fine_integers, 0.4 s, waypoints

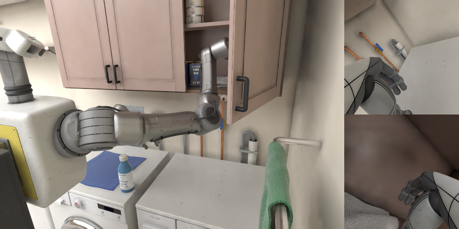R 845 -510 608, 54 -16 -83, 80 -23 56, 62, tips 12 12 134, 25 90 135, 7 90 135, -11 90 131. L 534 -139 262, 10 -9 -99, -70 70 -14, 39, tips 14 -23 134, 25 -78 135, 7 -78 135, -11 -79 132. Camera -328 -644 754, 87 38 -32, 39 -92 -5
84508,-50964,60785,21012,15754,4785,6160,1224,1199,13416,2487,8974,13525,662,8983,13521,-1143,9030,13142,53411,-13869,26160,-11830,28435,-1946,3852,1406,-2301,13393,2462,-7782,13522,676,-7765,13494,-1145,-7903,13151

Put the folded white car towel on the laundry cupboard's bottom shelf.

74518,-52995,63842,21735,13669,4450,6179,1262,1152,13347,2473,9010,13537,657,8977,13526,-1149,8979,13113,53383,-13873,26171,-11830,28428,-1945,3846,1372,-2296,13478,2441,-7792,13569,675,-7780,13499,-1142,-7949,13146
